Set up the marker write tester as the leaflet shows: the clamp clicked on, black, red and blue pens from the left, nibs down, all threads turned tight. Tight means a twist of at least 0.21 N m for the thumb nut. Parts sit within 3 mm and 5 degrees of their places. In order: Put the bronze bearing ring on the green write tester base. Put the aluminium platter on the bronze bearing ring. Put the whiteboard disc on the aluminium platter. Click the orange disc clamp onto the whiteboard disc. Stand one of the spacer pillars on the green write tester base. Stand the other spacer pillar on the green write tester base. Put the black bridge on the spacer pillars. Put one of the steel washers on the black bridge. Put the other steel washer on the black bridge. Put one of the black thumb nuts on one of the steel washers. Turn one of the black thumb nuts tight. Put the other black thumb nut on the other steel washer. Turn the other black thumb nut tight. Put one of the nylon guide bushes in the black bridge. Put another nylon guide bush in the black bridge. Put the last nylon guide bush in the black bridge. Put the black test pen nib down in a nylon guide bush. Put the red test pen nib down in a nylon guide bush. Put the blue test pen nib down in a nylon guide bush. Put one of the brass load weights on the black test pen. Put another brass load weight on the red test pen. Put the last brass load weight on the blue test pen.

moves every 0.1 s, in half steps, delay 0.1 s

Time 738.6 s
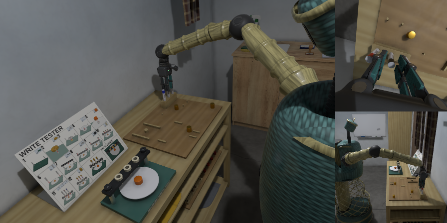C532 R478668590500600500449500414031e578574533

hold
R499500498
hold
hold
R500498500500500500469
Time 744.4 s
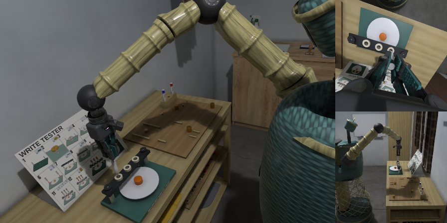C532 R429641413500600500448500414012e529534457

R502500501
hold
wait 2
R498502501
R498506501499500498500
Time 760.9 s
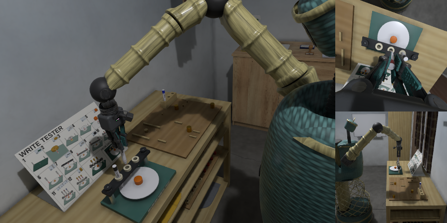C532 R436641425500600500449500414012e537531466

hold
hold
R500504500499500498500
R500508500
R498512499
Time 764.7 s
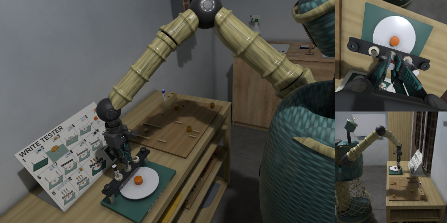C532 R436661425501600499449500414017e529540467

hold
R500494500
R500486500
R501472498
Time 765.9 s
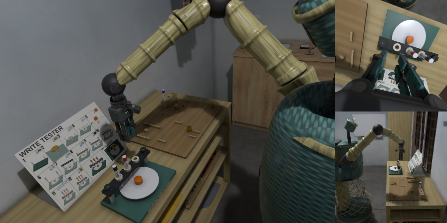C532 R442646449501600499449500414031e545535483

R525498610e544510555
R525500608e542512552
R525502608502500501500e541512550
R526502606e541514550
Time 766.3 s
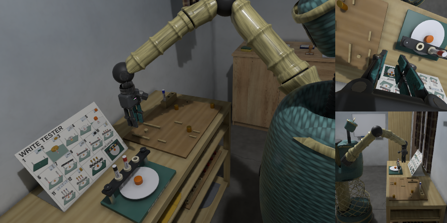C532 R447645473501600499449500414031e555537495

R525504608e539518548
R523504607e538520545
R524506606e536522543
R526506606e535522540
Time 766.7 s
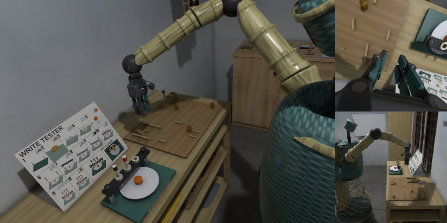C532 R453646497501600499449500414031e563542506

R525506608e534522538
R525506608e532524537
R526508606502500501500e530526537
R525510608e528528534
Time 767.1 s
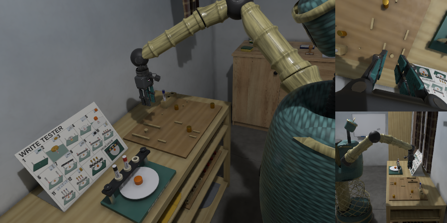C532 R458648520501600499449500414031e570548514

R526508606e524528533
R526508606e521530530
R524510606e517532529
R524512606e515534529
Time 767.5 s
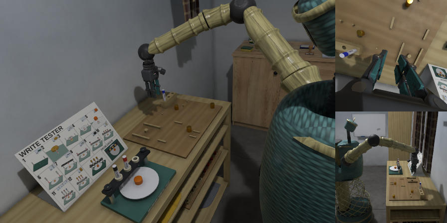C532 R464650544500600499449500414031e575555521

R524510604e512534526
R525512595
R519510584
R515508568
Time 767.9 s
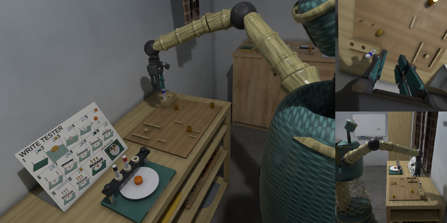C532 R468652563500600499449499414031e577561526

R512506555
R512508542
R508508531
R503506519
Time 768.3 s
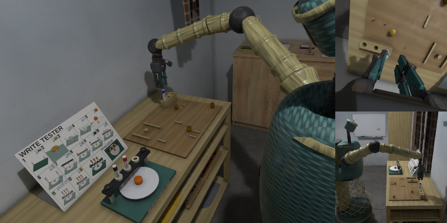C532 R471654576500600499449500414031e576565528

R500506508
R499504502
hold
hold
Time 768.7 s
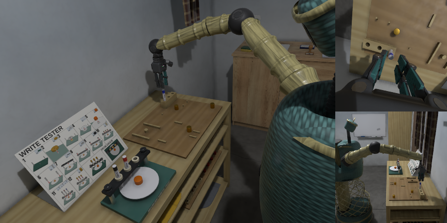C532 R472656579500600500449500414031e576567529

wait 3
R499498498
R499498496
hold
hold
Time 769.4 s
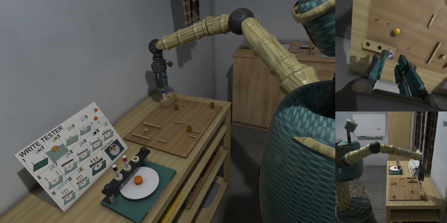C532 R471656579500600500449500414031e576566528

R500498500
R500500500
R500506500e507510506
R500514500e505510505
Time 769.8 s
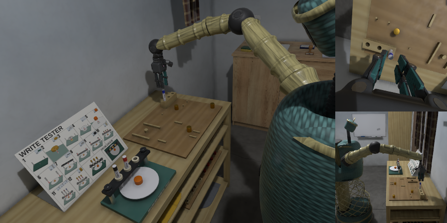C532 R471656579500600500449500414031e576566528

R502526501e501510504
R500536500499500502500
R500540500
R500538500
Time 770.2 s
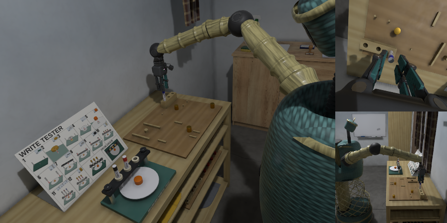C532 R472663579500600500449499414031e575570530

R501530498
R501520498
R501510498
R501506498
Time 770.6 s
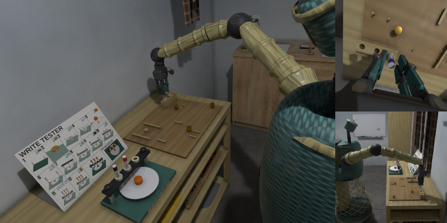C532 R472668579500600500449499414031e575572531

hold
hold
hold
R501498498500500500469
hold
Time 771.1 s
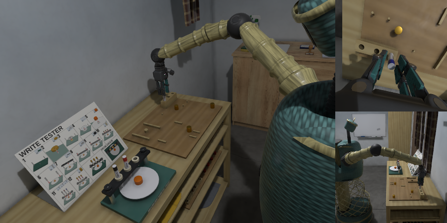C532 R472669579500600500449499414031e575572531

hold
hold
hold
hold
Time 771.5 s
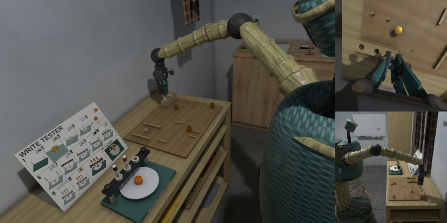C532 R472669579500600500449499414012e575572531

R500494500
R500486500
R499472498
R499454498e507486496
R501440498e510480494
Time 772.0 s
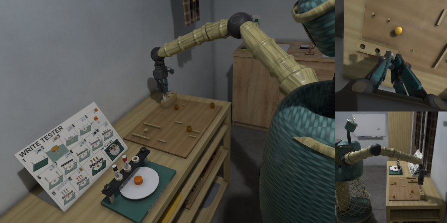C532 R472666579500600499449499414012e575571530

R501436496e508476492
R494438474e508468486
R485442438e508458479
R481452408e507452475
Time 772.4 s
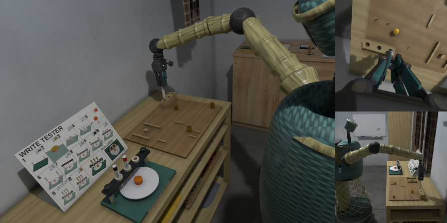C532 R471652576499600500449499414012e578563527

R478462395e503454474
R478474393e498460475
R478480395e494462474
R477482393e491464473
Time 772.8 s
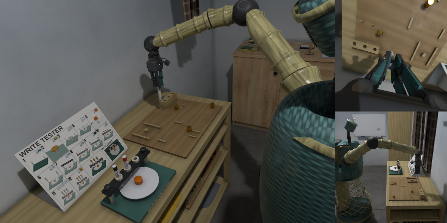C532 R467645554500600500449500414012e578553521

R477480391e489466470
R478482389e485468469
R477484391e481468468
R477486391e480468466
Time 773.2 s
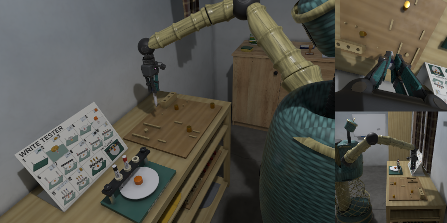C532 R463641533500600500449500414012e576547516

R477486391e478470465
R477486391e475472462
R479488391e473474462
R477490391e471476459
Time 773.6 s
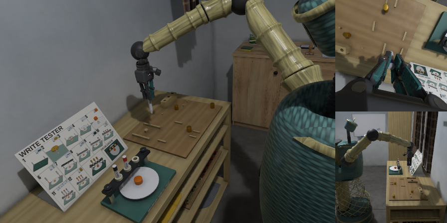C532 R457638507500600500449500414012e570539506

R477490391e467476458
R477490391e466478456
R479492391e466480456
R478494393e465482454
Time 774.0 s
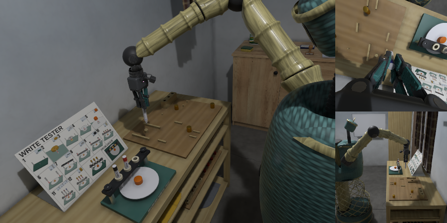C532 R453636486500600500449500414012e564535498

R477496391e461482451
R479498391e461484451
R478500395e461488451
R480504404e463492453
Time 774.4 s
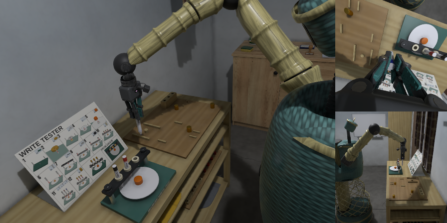C532 R448635463500600500449500414012e556530487

R483508415e466496458
R486512428e470498465
R489514441e473500470
R492514459e479502478
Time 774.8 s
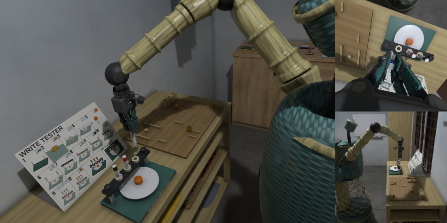C532 R444637442500600500449500414012e547529476

R495516472e485504488
R498514485
R500510494
hold
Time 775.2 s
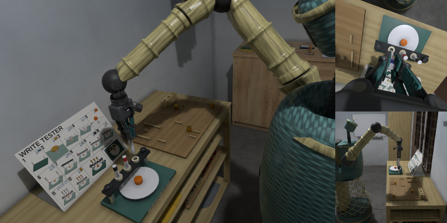C532 R443640437500600500449500414012e545530474

R501502498
hold
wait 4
R499500502
hold
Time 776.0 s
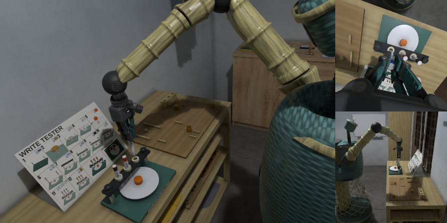C532 R443641437500600500449500414012e544530474

hold
hold
R501502498501500498500
R501506498
R501510498499500498500
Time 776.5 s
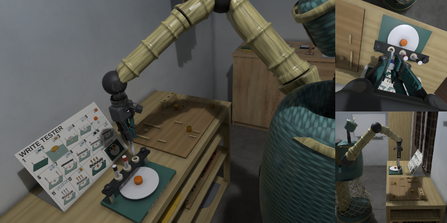C532 R443641437500600500449500414012e544530474

R500512500
R500512500
R500510500
R501510498
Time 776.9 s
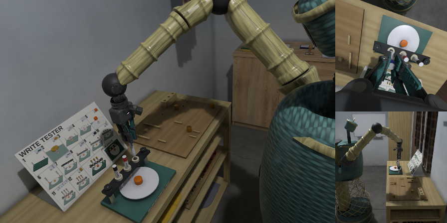C532 R443644437501600499449500414012e543531474

R500510500
R500510500
R500510500
R500510500
